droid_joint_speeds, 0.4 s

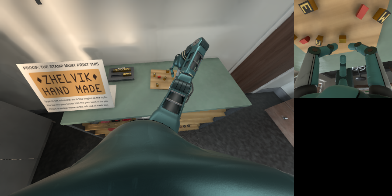R joints 35 62 51 37 -107 125, 559 -267 65, -19 9 -98, -79 -60 10, 33, tips 0 -24 153, 22 12 153, -21 12 152. Torso joints 501. Base. Camera 96 -8 599, 50 -5 -86, -11 -99 0

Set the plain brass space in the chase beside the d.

[0.00, -0.01, -0.01, -0.01, 0.02, -0.01, 0.78, 0.000, 0.000, 0.000, 0.000, 0.000, 0.000, 0.000, 0.000, 0.000, 0.000, 0.000, 0.000, 0.000]
